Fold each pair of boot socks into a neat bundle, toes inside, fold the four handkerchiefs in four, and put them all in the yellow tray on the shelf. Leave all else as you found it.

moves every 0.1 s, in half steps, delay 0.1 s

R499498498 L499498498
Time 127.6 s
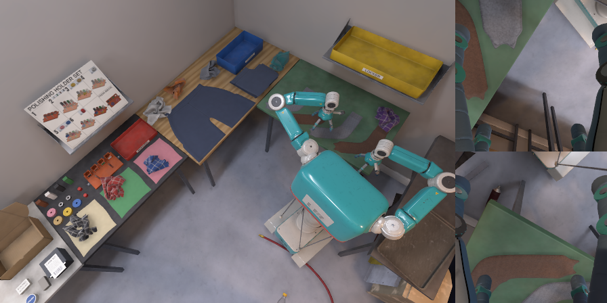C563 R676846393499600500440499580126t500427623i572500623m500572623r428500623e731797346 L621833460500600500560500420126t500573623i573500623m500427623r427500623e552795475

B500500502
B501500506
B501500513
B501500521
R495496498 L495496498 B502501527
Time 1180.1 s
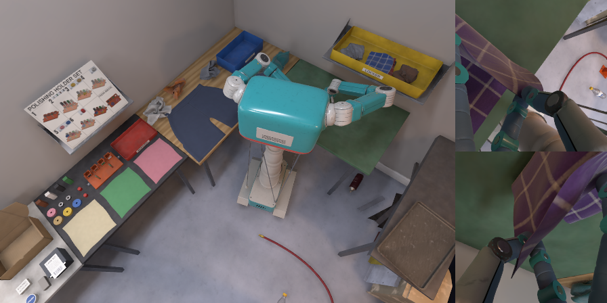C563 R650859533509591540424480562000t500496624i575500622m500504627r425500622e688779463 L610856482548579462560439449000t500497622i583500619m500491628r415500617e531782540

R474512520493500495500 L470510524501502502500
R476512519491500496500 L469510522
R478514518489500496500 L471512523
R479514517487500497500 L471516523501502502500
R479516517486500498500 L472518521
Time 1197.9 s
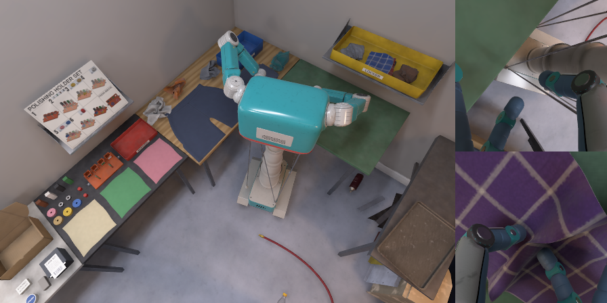C563 R622885519500600500563500578019t500485623i596500608m500517623r404500608e669803472 L551850518538587467565450443025t500519623i590500614m500481623r405500610e485751554

Rt500504500m500496500
Rt500504500m500496500
Rt500504501m500496501
R501506497t500503501
Rt500504501m500496501
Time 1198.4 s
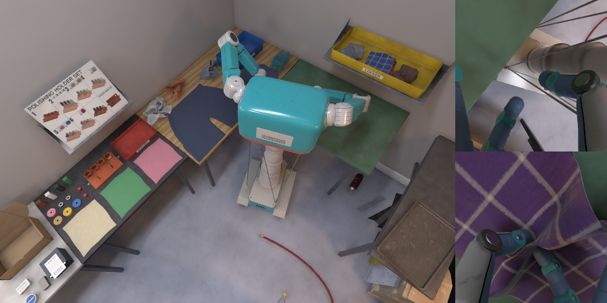C563 R622885519500600500563500578007t500491623i596500608m500512623r404500608e669803472 L551850518538587467565450443025t500519623i590500614m500481623r405500610e485751554

R501506497t500499500m500495500
Rt500503498m500496498
R500506496t500510495i498500502m500487493r502500502
R500504496t500516491i495500504m500480487r504500504
Rt500516490i495500504m500478485r505500504
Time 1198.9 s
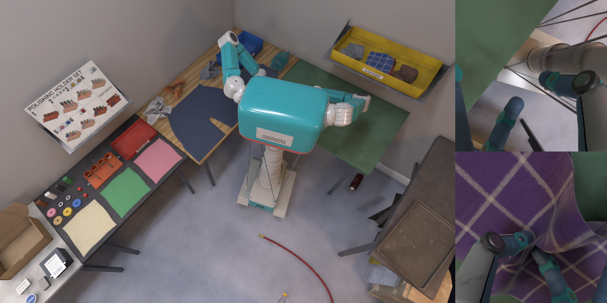C563 R622885519500600500563500578001t500494623i595500609m500508622r404500609e669803472 L551850518538587467565450443025t500519623i590500614m500481623r405500610e485751554

R501504497i495500504r505500504
Ri495500504r505500504
Ri495500504r505500504
R501506497i494500504r506500504
Ri494500504r506500504
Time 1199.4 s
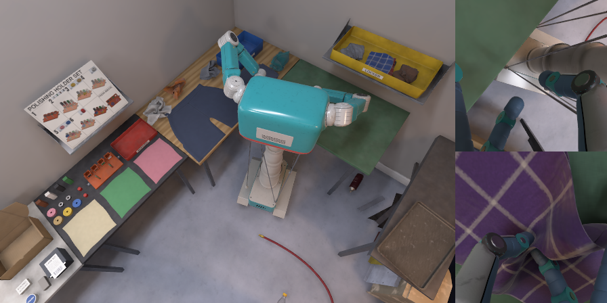C563 R622885519500600500563500578000t500495622i588500615m500508622r412500615e669803472 L551850518538587467565450443025t500519623i590500614m500481623r405500610e485751554

Ri494500503r506500504
R503504496i494500503r506500503
Ri494500503r504500502
Ri495500503
Ri496500502m500479486r503500501
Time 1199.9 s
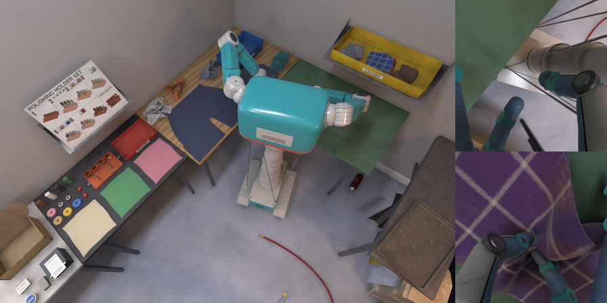C563 R622885519500600500563500578000t500495622i579500620m500508622r420500620e669803472 L551850518538587467565450443025t500519623i590500614m500481623r405500610e485751554

R500506496
Rr503500501
Rr502500501
R501504497
hold
hold
hold
R501506497
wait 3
R501500497
hold
R501494497
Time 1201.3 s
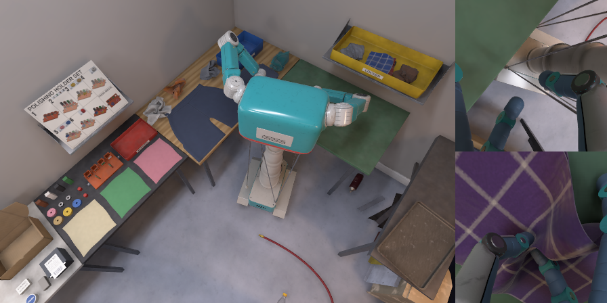C563 R622885519500600500563500578000t500495622i576500622m500508622r424500622e669803472 L551850518538587467565450443025t500519623i590500614m500481623r405500610e485751554

R500488496
R500480496
R499474498
R500472500
R502470499498502501500
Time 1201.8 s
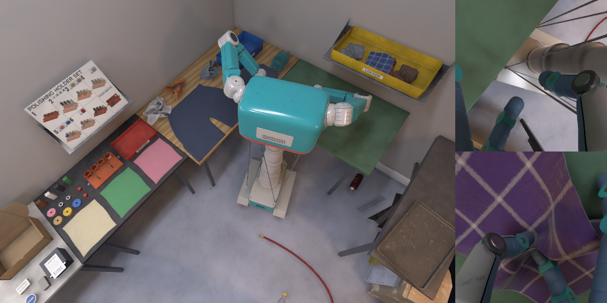C563 R622882518500600500563500578000t500495622i576500622m500508622r424500622e671801472 L552850518538587467565450443025t500519623i590500614m500481623r405500610e485751554

R501470497
R499472498
R499472498
R499472498
R501472497
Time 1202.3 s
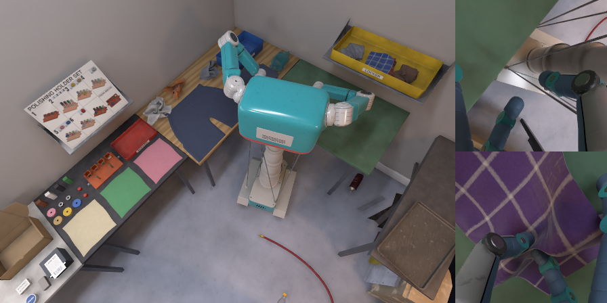C563 R622875518500600499563501577000t500495622i576500622m500508622r424500622e673798472 L552850518538587467565450443025t500519623i590500614m500481623r405500610e485751554

R501472497
R500472500
R500472500
R499470498
R499470498
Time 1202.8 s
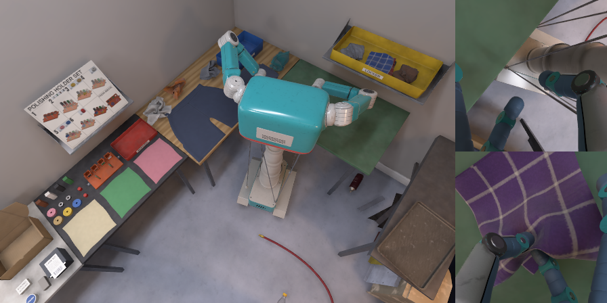C563 R622867518500600499563501577000t500495622i576500622m500508622r424500622e675795472 L551850518538587467565450443025t500519623i590500614m500481623r405500610e485751554

R499472498
R501472497
R499472498e505482506
R500472500
R500472500
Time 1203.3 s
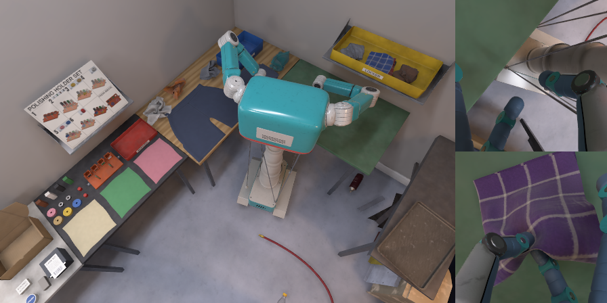C563 R622860518500600499563501577000t500495622i576500622m500508622r424500622e676791473 L552850518538587467565450443025t500519623i590500614m500481623r405500610e485752554

R499470498
R499470498
R499472498
R499472498
R499472498
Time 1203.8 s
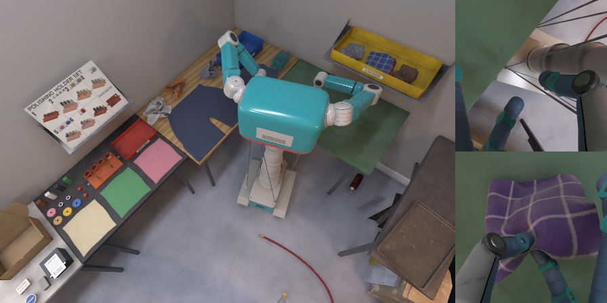C563 R622853518499600500563501577000t500495622i576500622m500508622r424500622e678787473 L552850518538587467565450443025t500519623i590500614m500481623r405500610e485751554

R499472498
R499474498
R500476500
R502480499
R499486498
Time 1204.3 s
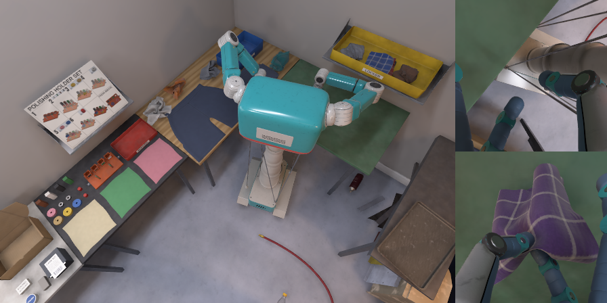C563 R622847518499600499563501577000t500495622i576500622m500508622r424500622e679784474 L551850518538587467565450443025t500519623i590500614m500481623r405500610e485751554

R499490498
hold
hold
hold
hold
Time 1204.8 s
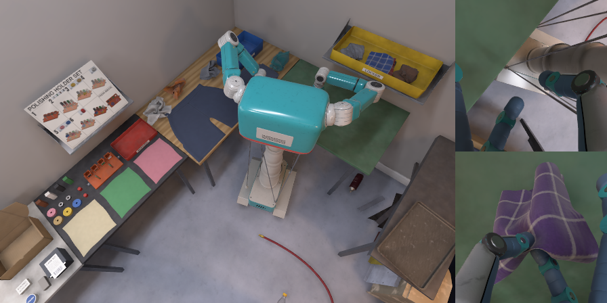C563 R622845518499600499563501577000t500495622i576500622m500508622r424500622e679783474 L551850518538587467565450443025t500519623i590500614m500481623r405500610e485751554

hold
hold
hold
hold
hold
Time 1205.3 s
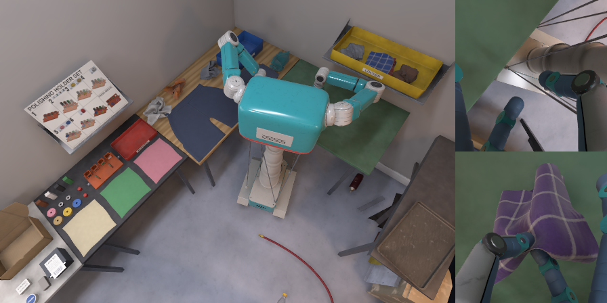C563 R622845518499600499563501577000t500495622i576500622m500508622r424500622e679783474 L552850518538587467565450443025t500519623i590500614m500481623r405500610e485751554

hold
hold
hold
hold
hold
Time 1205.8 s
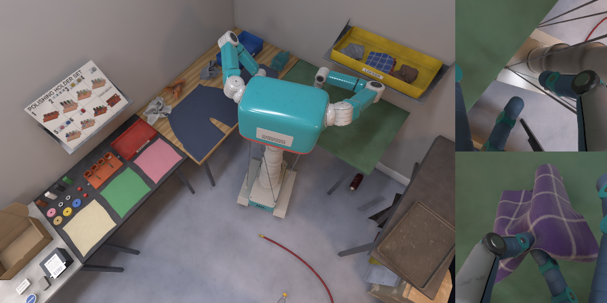C563 R622845518499600499563501577000t500495622i576500622m500508622r424500622e679783474 L552850518538587467565450443025t500519623i590500614m500481623r405500610e485751554

hold
hold
hold
hold
hold
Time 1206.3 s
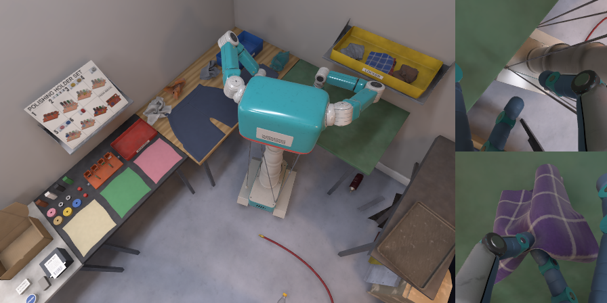C563 R622845518499600499563501577000t500495622i576500622m500508622r424500622e679783474 L552850518538587467565450443025t500519623i590500614m500481623r405500610e485751554

hold
hold
hold
R499492498
R498486496
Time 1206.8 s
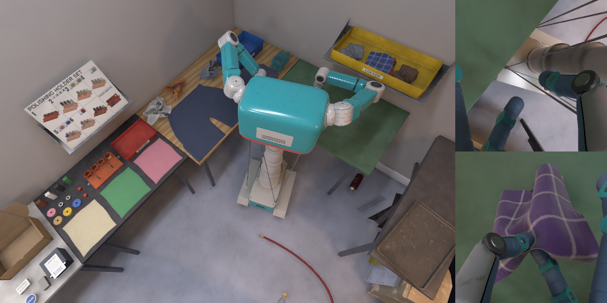C563 R622845518499600499563501577000t500495622i576500622m500508622r424500622e679783474 L552850518538587467565450443025t500519623i590500614m500481623r405500610e485751554

R497474495
R496464493
R496454493500498500500
R496444491
R498440492499498498500
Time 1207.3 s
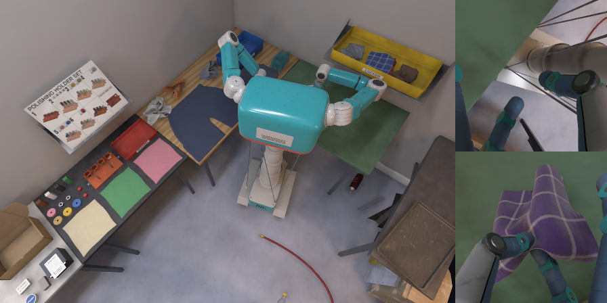C563 R621836517499600500563501578000t500495622i576500622m500508622r424500622e680780474 L552850518538587467565450443025t500519623i590500614m500481623r405500610e485751554

R498438492
R498438492502498499500
R500440491502496499500e505462502
R503440492
R502440495
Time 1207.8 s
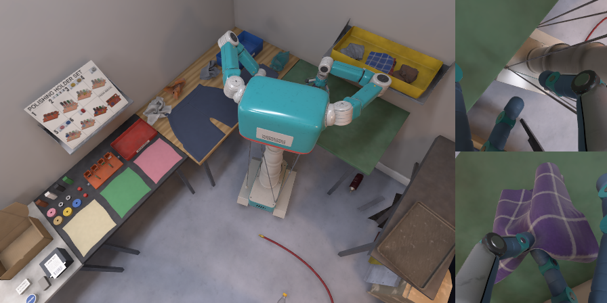C563 R621820515500600500561500579000t500495622i576500622m500508622r424500622e681771475 L552850518538587467565450443025t500519623i590500614m500481623r405500610e485751554

R504440494500498500500
R507440492
R512440492500498500500
R513438491500498500500
R515438490
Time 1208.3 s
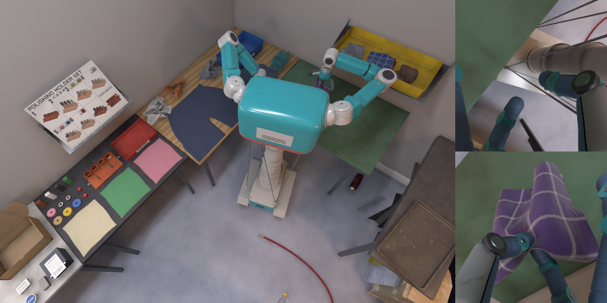C563 R623805514500600500559500580000t500495622i576500622m500508622r424500622e683762474 L552850518538587467565450443025t500519623i590500614m500481623r405500610e485751554

R519438488499498498500
R523440488
R525442487500496500500e511456477
R524444486e513446469
R526446485e512456470
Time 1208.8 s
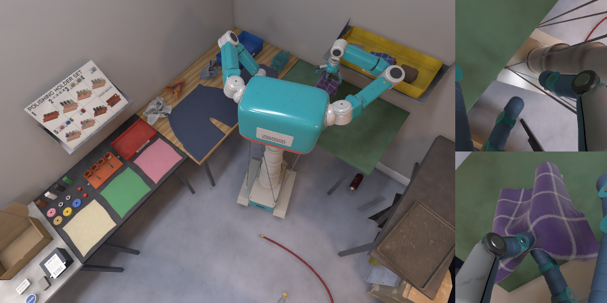C563 R629789511500600500557500582000t500495622i576500622m500508622r424500622e686752470 L552850518538587467565450443025t500519623i590500614m500481623r405500610e485751554

R528450484498498501500e509470473
R529452486e511476472
R530456485500498500500e512470465
R531460482e510466462
R533462481499498498500e510470462
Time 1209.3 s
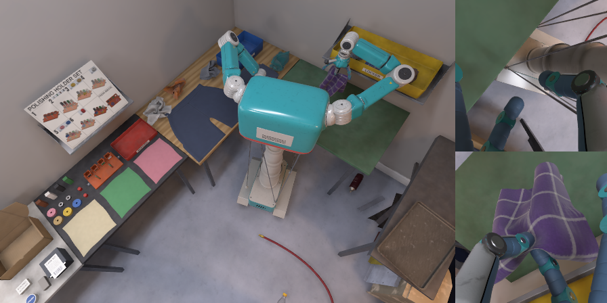C563 R636777507500600500556500583000t500495622i576500622m500508622r424500622e689742461 L552850518538587467565450443025t500519623i590500614m500481623r405500610e485751554

R537462479
R539464480500498500500
R541466479500498500500
R545468478500498500500e509480451
R547468474500498500500e507478447
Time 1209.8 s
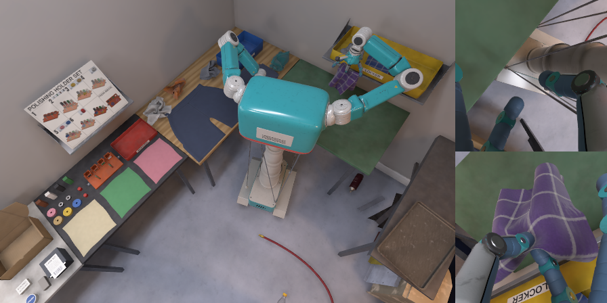C563 R647767502500600500554500584000t500495622i576500622m500508622r424500622e692737450 L552850518538587467565450443025t500519623i590500614m500481623r405500610e485751554

R549468473e508486449
R552470474500498500500
R553474476
R552478474499498498500
R545482478499498498500
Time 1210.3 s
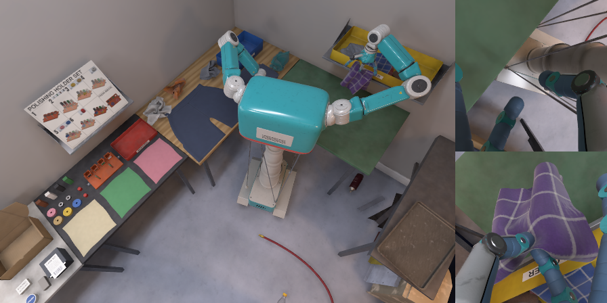C563 R661760495500600500553500585000t500495622i576500622m500508622r424500622e694733437 L552850518538587467565450443025t500519623i590500614m500481623r405500610e485751554

R538486481
R525490487
R513492491
R506496495
hold
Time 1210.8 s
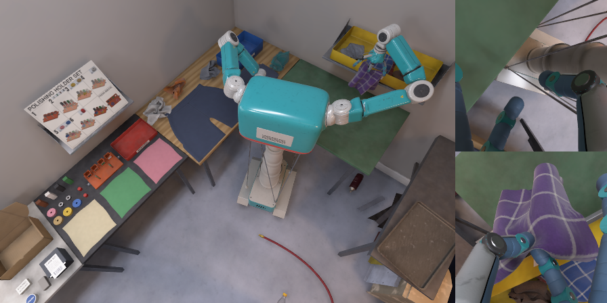C563 R669758491500600500552500585000t500495622i576500622m500508622r424500622e694733430 L552850518538587467565450443025t500519623i590500614m500481623r405500610e485751554

hold
hold
hold
hold
hold
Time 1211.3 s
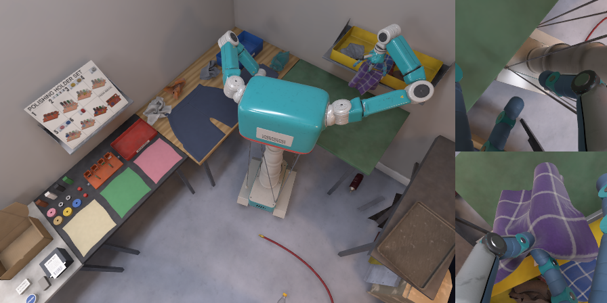C563 R669758491500600500552500585000t500495622i576500622m500508622r424500622e694733430 L552850518538587467565450443025t500519623i590500614m500481623r405500610e485751554

hold
hold
hold
R502496499
R504496503
R509498509
